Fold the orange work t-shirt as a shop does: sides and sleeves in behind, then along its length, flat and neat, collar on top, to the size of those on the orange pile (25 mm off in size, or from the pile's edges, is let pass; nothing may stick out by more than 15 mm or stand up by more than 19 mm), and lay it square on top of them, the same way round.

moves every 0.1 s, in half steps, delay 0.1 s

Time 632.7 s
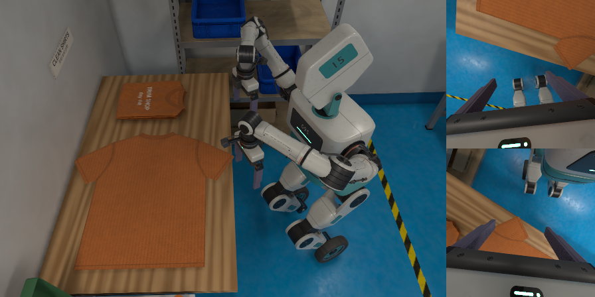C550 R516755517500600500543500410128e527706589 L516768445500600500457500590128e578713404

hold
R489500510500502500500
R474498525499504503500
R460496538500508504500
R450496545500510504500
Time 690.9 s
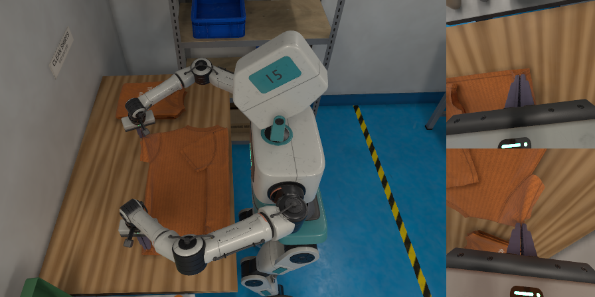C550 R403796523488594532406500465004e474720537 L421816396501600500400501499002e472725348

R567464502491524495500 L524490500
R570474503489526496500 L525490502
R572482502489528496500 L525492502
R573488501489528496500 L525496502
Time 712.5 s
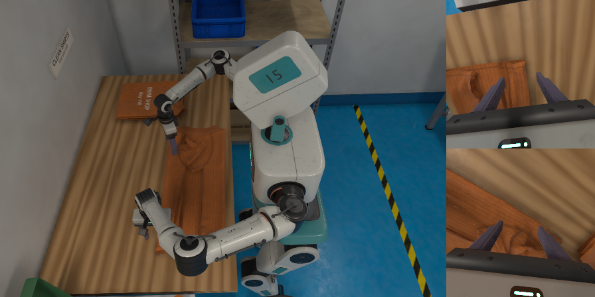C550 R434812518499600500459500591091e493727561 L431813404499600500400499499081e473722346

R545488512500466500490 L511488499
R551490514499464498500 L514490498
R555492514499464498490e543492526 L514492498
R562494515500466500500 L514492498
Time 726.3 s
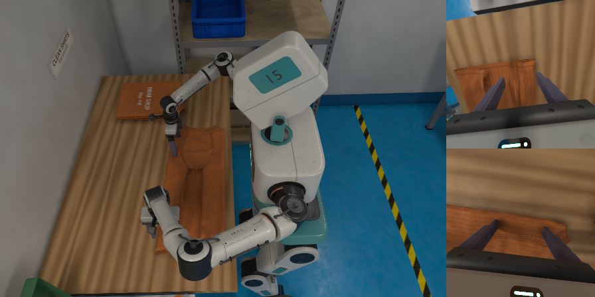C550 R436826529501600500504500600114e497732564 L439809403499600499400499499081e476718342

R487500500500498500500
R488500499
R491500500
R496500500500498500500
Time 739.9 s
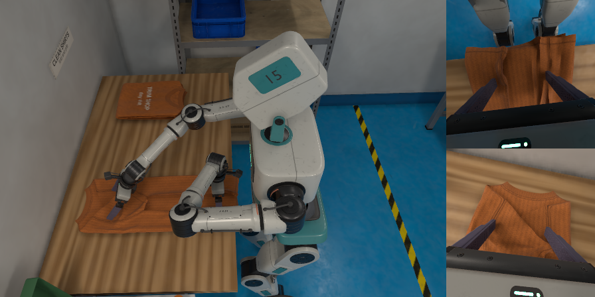C550 R374822448446584497495500600128e466743496 L487823450500600501506501400127e465738381

R517458508499502498500 L494462496501498502500
R520466515497504495496 L490470489499496503496
R529470524497506493500 L488472479499494503500
R538470533499508494491 L488472470502494504491
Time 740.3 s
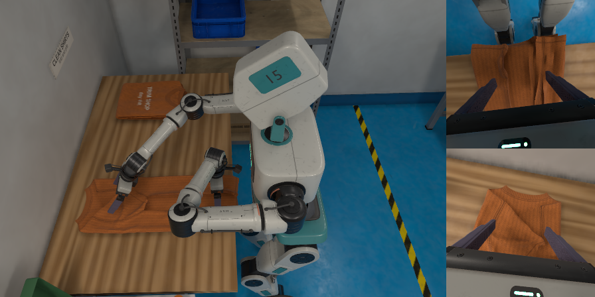C550 R379813450447585497497501600128e465736502 L486814449499600501508501400127e465733378

R545470541499506494500 L486474465502496504500
R551472547497506493494 L485476458500496504494
R557474555497506493500 L483476453500494504500
R564474561498506492493 L482476447499494503493
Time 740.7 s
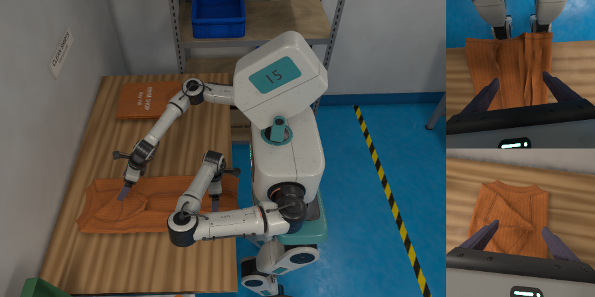C550 R389806460451587498502503600113e466728516 L482808440495600502512502401112e466728369

R567474564498506492500e527466578 L482478442499494503500
R571476566499508494492 L481480440500496504493
R572478570499508494500 L480480439500496504500
R573478572498506492493 L481480436499494503493e530482437
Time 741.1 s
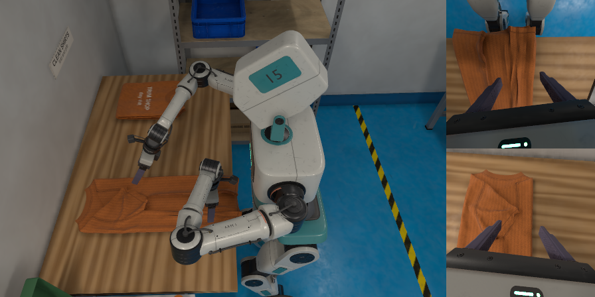C550 R405800474454589500507504600098e472721534 L478803427492600502516503401098e469724355

R573480572497506493500 L481482436499494503500e535482437
R572480570497506493493 L481484436500496504493
R570482569498506492500 L482484438500494504500
R569482567498506492494 L481484440498494505494
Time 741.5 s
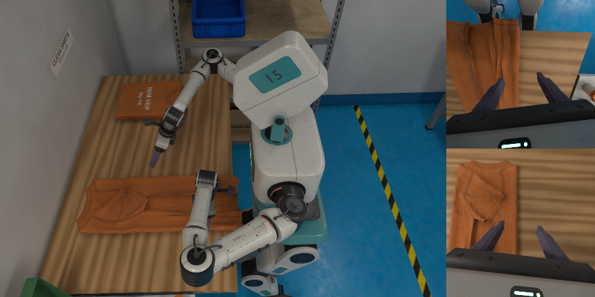C550 R421795489458591499512507599084e484718551 L474799413489599502520504402084e477721339

R564484563498508492500e564492556 L482486442497496503500
R560486558498508492495 L484486446499494503495
R556486554498506492500 L484488452500494504500
R549486548499506494497 L487488458500494504497
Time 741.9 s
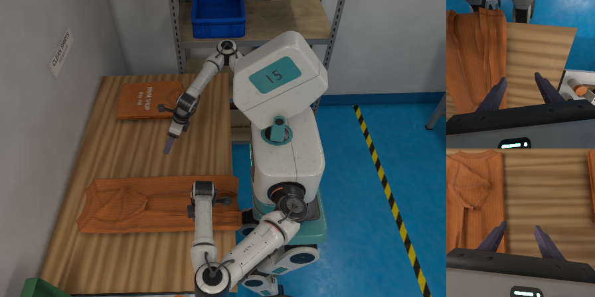C550 R435791502462593499517508598073e499718564 L469796401486599502524505403073e487721327

R538488540499506494500 L488490466499494503500
R531492530498506492500 L492492473499496503500
R519496518 L495496485499498503500
L497498495
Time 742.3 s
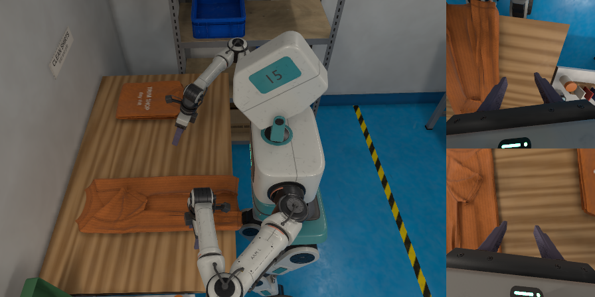C550 R443789510467594499522508597070e510720571 L467794394484599501527506404070e494721320

hold
hold
B499500501
B492500507
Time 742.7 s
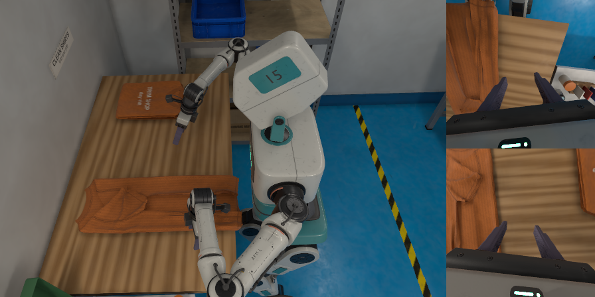C550 R444789510467594500522508597070e510720571 L467794393484599501527505404070e495721320

B478500518
B463499530
R504496498 B452498539
B446498545
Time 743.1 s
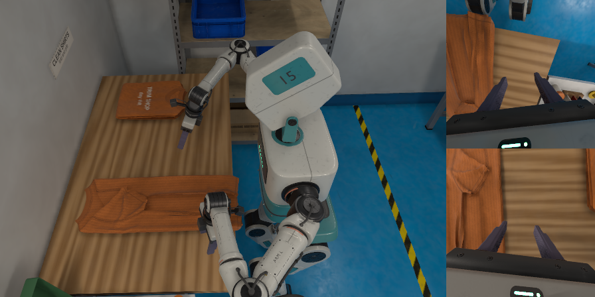C550 R451789503467594497515508598070e512720569 L482794388484599500533505406070e510721317

L502500499 B444498546
B447498543
R500500500 L500500500 B455498537
B468499528
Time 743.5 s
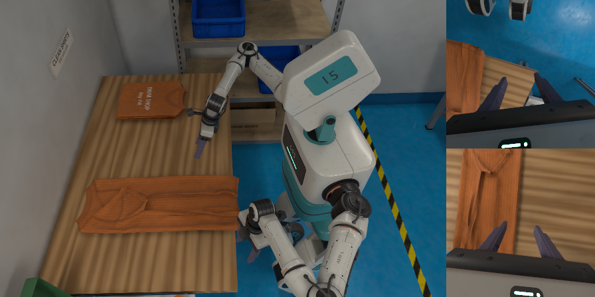C550 R468789490468594493502508600070e519720563 L515793380483599498546506411070e552721314

B483499516
R496502502 L496502500 B492500502
B488500489
R501500502 B474501477
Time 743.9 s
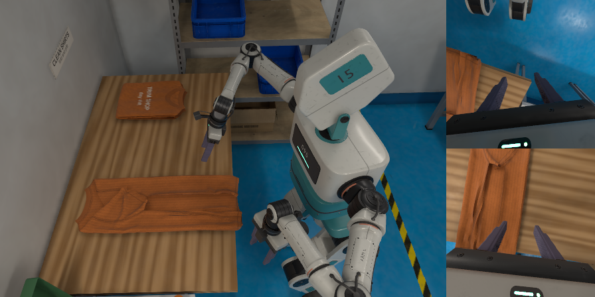C550 R473789487468594492498508600070e523720562 L524794379484599497549505413070e569721314

L503498503 B459501468
B448502461
R503500501 B444502458
R501500502 B445502458
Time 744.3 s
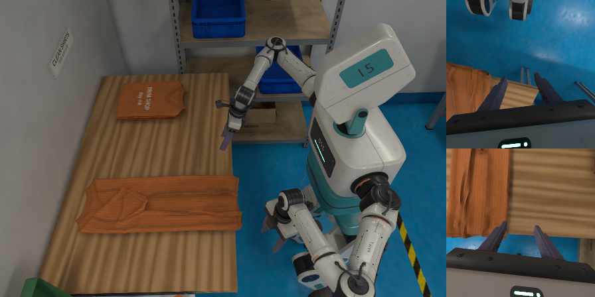C550 R497789504467594495509508599070e550720571 L536794391484599499540505408070e573721321

L500500500 B450502462
B460501469
B474500480
R497502497 B490500492
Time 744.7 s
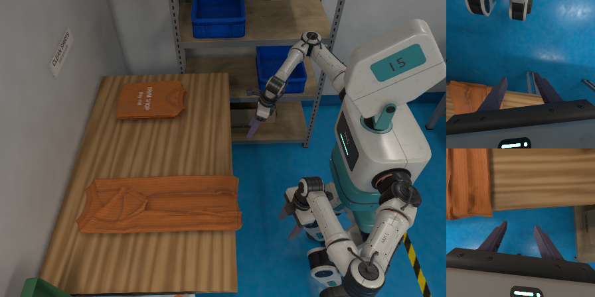C550 R526789520466594499520508598070e591720581 L552793403483599500529505404070e581721330

hold
L497502497
hold
hold
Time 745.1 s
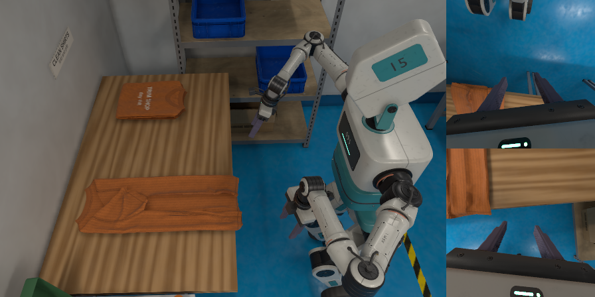C550 R525789519467594499520508598070e591720581 L551794403484599500529505404070e581721330

hold
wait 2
L501502506502502499500
L502506519507504497500
L506512532514504496500
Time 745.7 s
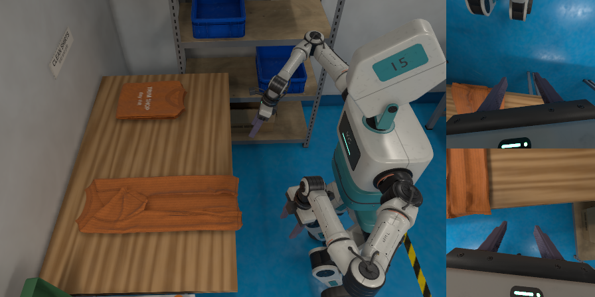C550 R526789519467594499520508598070e591720581 L551794403484599501528506404070e581721330

L508514547519506493500
L510514559525508493500
L510516570532510492500
L509512582535510490500
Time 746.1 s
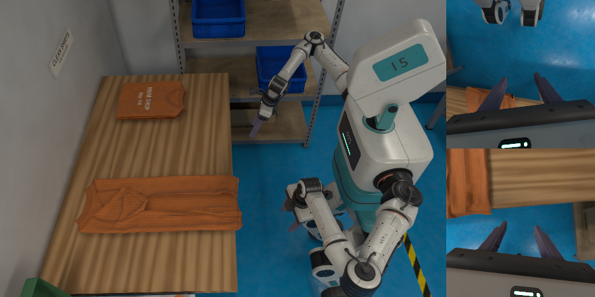C550 R526789519467594499520508598070e591720581 L554797415490598519524521405070e580726330

L510506592540510492500
L509500600548508493500
L502492600552504493500
L494480602555502494500
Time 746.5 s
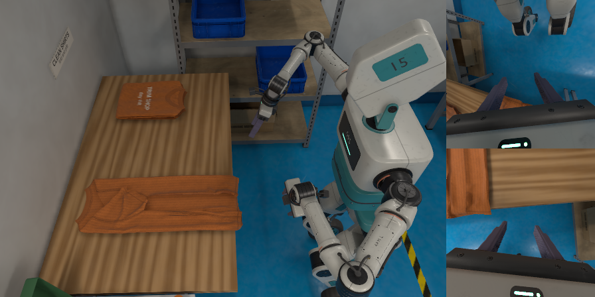C550 R526789519467594499520508598070e591720581 L556798433498589545520545413070e578733331

L485472600556498498500
L471464590558490502500
L458456577561484503500
L444454559560478505500
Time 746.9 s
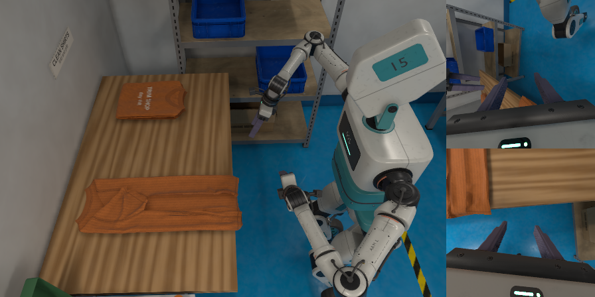C550 R526789519467594499520508598070e591720581 L553793455499563578523576439070e579744332

L429458542556470507500
L418464523552462511500
L414474505546458514500
L420488493540456515500e528572518
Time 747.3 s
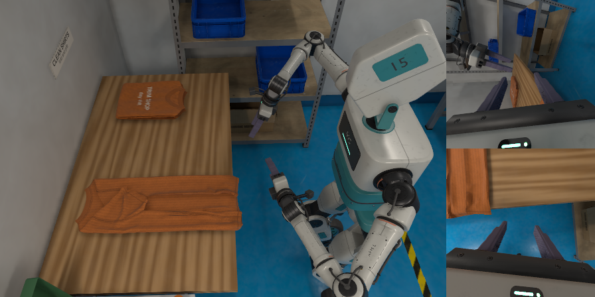C550 R526789519467594499520508598070e591720581 L538784465477525594527594481070e583757333

L424502484534454515500e525572526
L431520475525450515500e523566531
L441532468517448512500e525564535
L451548457509446509500
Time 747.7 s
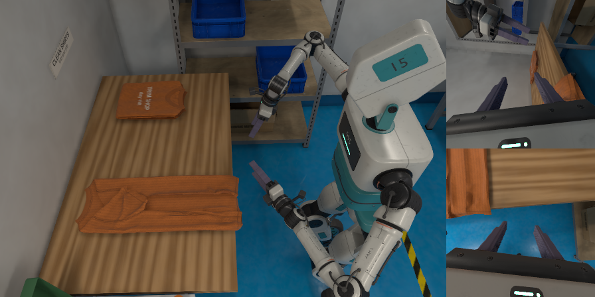C550 R526789519467594499520508598070e591720581 L521784463445497583517598514070e589773339

L462560447503446505500
L473570442496446502500
L486576436492448497500
L498578435488452492500
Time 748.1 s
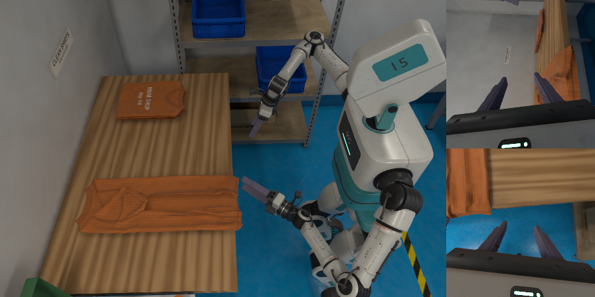C550 R526789519467594499520508598070e591720581 L512796452417492555504598521070e595786347

L508576437485454492500
L517572441484458490500
L526568446483464488500
L529560453485470487500
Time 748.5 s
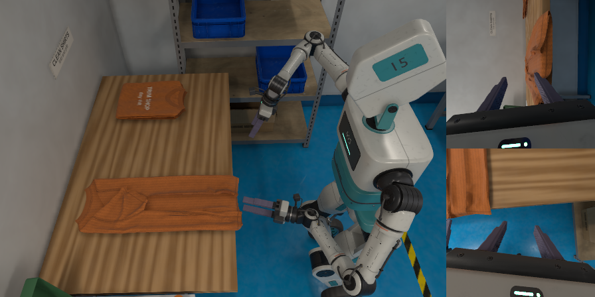C550 R526789519467594499520508598070e591720581 L513813438403502523505599512070e604794353

L528550461488476488500
L523538469489480490500
L519530476490486493500
L513518485494492496500
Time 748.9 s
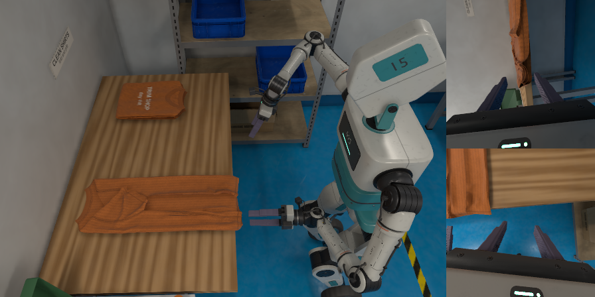C550 R526789519467594499520508598070e591720581 L519825428401512503512599502070e611798358

L506508495498496496500
hold
L500500500
hold
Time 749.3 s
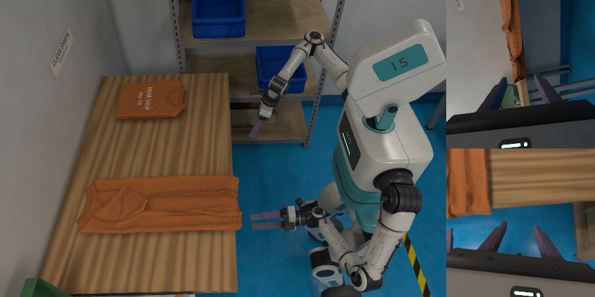C550 R526789519467594499520508598070e591720581 L521827426401514499514599500070e612799358

hold
R499500498
R500504491497498499500
R500510480493494499500
R499514465490490498500
R501518449486488498500
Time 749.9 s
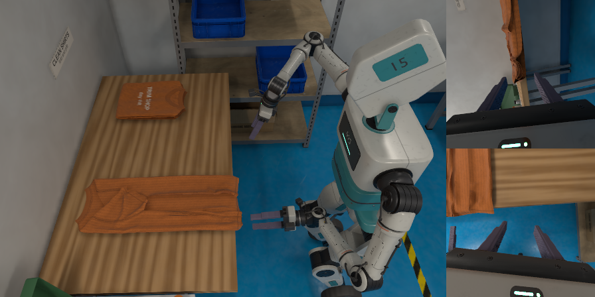C550 R526790516468595495517511598070e591720581 L521827426401514499514599500070e612799358

R502524433479484499500
R504526419475480498500
R507526406471480498500
R511524396466480498500
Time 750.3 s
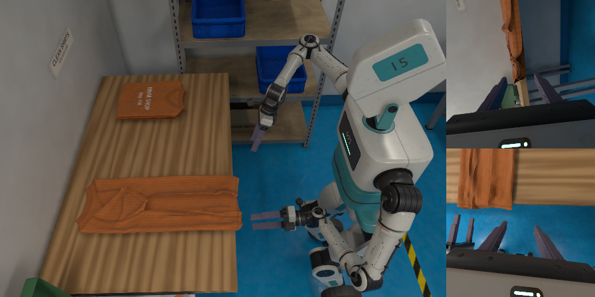C550 R526796500471593476505527596070e587723579 L521827426401514499514599500070e612799358

R513520386460478499500e476540487
R514512379453480500500e480546490
R516504378450484501500e480548485 Le494498501
R515494376448488502500e483556486
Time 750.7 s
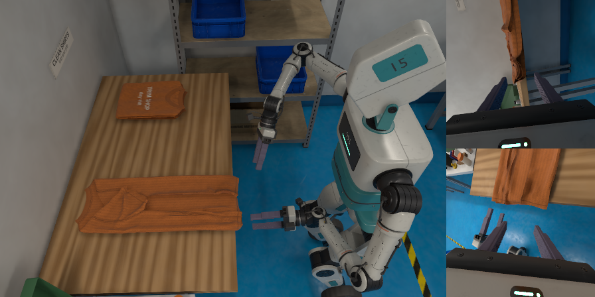C550 R529800474478580444491555583070e581730576 L521828426401514499514599500070e612800358

R513484381444492504500
R506476389443498505500
R497466402441506505500
R487464420442514507500
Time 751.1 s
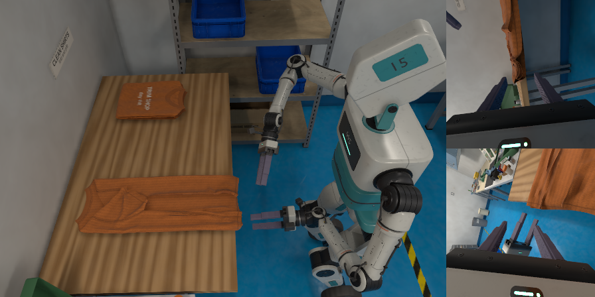C550 R530795446478545413486586548070e576747571 L521827426401514499514599500070e612799358

R478464442443522506500
R465468463447530505500
R457478484453538504500
R455494503459544501500
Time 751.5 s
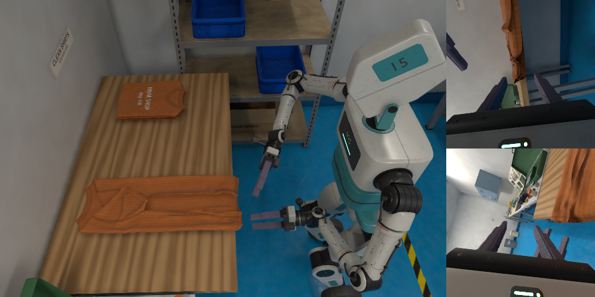C550 R524788437460511409487598517070e578760567 L521827426401514499514599500070e612799358

R453512522464548499500e532578470
R456530538472552497500e540580468
R463546553480554494500e543570469
R470558564487556491500e547564469
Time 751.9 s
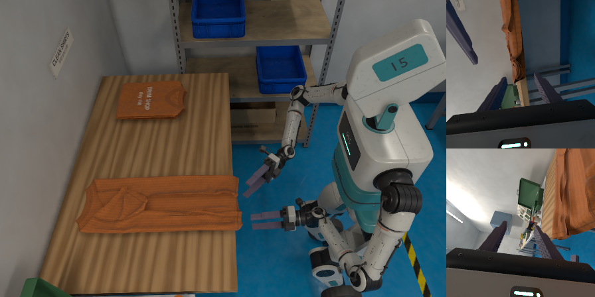C550 R515793443429492430491600497070e584776560 L521827426401514499514599500070e612799358

R482568570492554488500
R496574572498550486500
R506574574502548486500
R515574570506544484500
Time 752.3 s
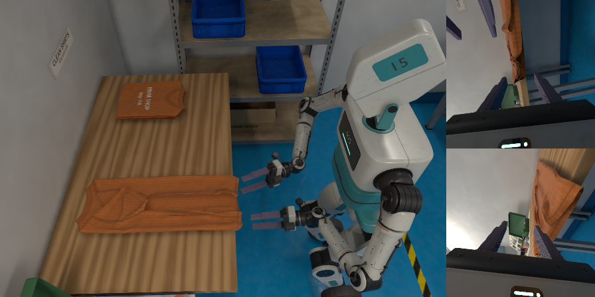C550 R512808459407497463499600495070e594788554 L521827426401514499514599500070e612799358

R522568562506538484500
R526560556507532486500
R526548545508526488500
R522538534507520490500
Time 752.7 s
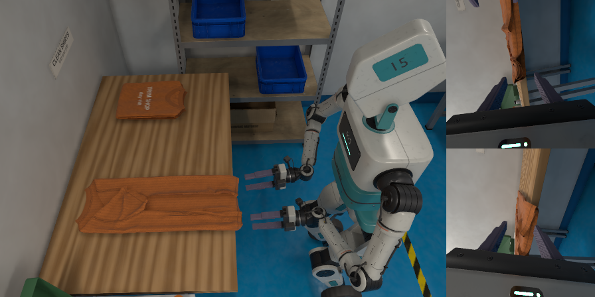C550 R517823473401509490509600499070e603795549 L521827426401514499514599500070e612799358

R517526523503514492500
R509514514502508495500
hold
hold
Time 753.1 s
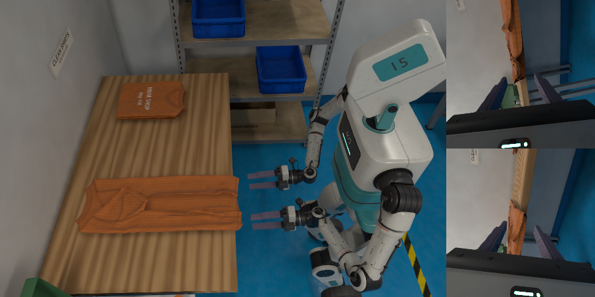C550 R521827477401514499514599500070e607797547 L521827426401514499514599500070e612799358

R500500500
hold
R500500500500500500509 L498500501498500501508
R496500500 L496502500
R491502500 L491502500
R488502499 L488502499
R488502499498500501500 L488502499
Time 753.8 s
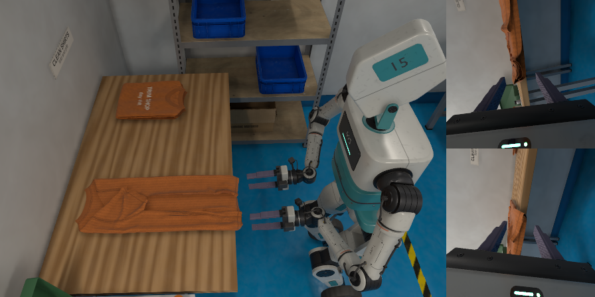C550 R520828477401514499514599500077e607797547 L520828426401514499514599500078e611799359

R488502499 L488502499
R488502499500500500506 L489502501500500500507
R488502499 L489502501
R489502501 L489502501
